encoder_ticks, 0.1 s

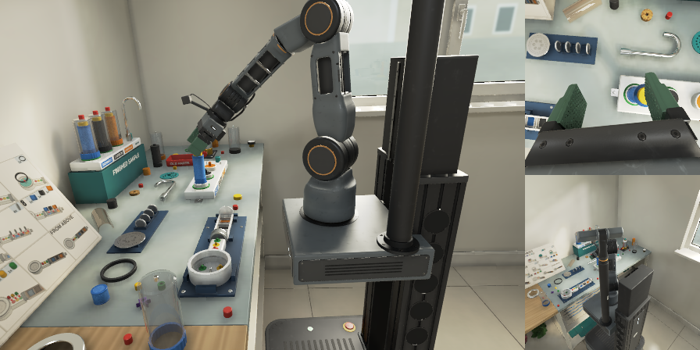R joints 36 -3 131 61 32 83, 440 -165 187, 69 7 -72, 19 -98 8, 79. Torso joints 444. Base. Camera 243 775 427, -1 -94 -35, -100 2 -4
2452,2016,3538,2748,2407,2995,79,444,0,0,2048

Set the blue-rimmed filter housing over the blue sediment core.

2377,1970,3568,2653,2416,2953,79,444,0,0,2048
